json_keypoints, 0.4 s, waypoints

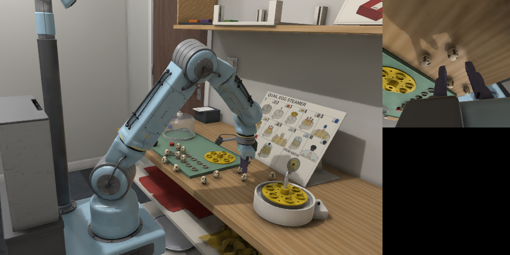R 522 -55 59, 0 1 -100, -50 -87 -1, 34. Base. Camera -207 -810 514, 53 80 -30, 84 -54 4
{"arm": {"points": [522.1, -55.9, 178.9, 535.7, -31.9, 59.1, 509.0, -78.5, 58.8]}, "base": [0.0, 0.0, 0.000]}

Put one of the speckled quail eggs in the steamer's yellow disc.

{"arm": {"points": [527.5, -61.8, 148.0, 541.1, -37.8, 28.2, 514.4, -84.4, 27.8]}}
